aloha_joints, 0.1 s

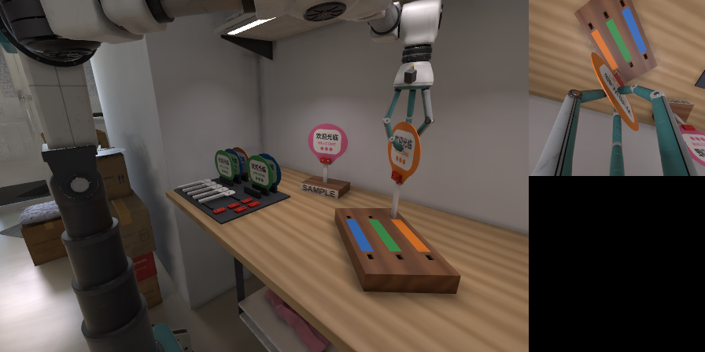R joints 97 49 -98 65 95 -89 -59, 671 -476 1069, 0 0 -100, 26 97 0, 0, tips 0 -4 198, 6 4 199, -4 3 199. Torso joints 453. Base. Camera -16 -716 1209, 61 73 -31, 75 -66 -4
[1.685, 0.852, -1.710, 1.134, 1.651, -1.549, -1.031, 0.00, 0.000, -0.004, 0.198, 0.006, 0.004, 0.199, -0.004, 0.003, 0.199, 0.453, 0.000, 0.000, 0.000]

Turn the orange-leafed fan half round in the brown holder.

[1.699, 0.849, -1.703, 1.127, 1.654, -1.570, -0.843, 0.12, 0.000, 0.013, 0.191, -0.016, -0.009, 0.188, 0.018, -0.011, 0.188, 0.453, 0.000, 0.000, 0.000]
